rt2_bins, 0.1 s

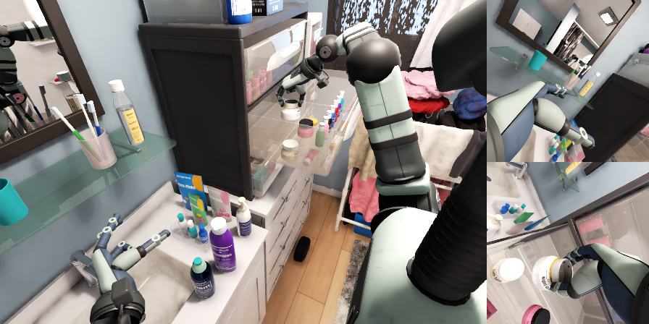R 438 -485 421, 4 -21 -98, 98 20 0, 41, tips 13 13 104, 20 67 105, 5 67 105, -9 36 47. L 484 119 435, 18 -98 -3, -98 -18 -3, 81, tips 13 11 103, 20 -89 104, 5 -89 105, -9 -33 56. Camera 170 263 774, 43 -68 -60, -87 -49 -7

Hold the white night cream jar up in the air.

0 130 144 138 127 124 134 171 128 128 128 128 128 128 128 128 128 128 128 128 132 127 117 132 126 126 0 128 128 128 128 128 128 128 128 128 128 128 128
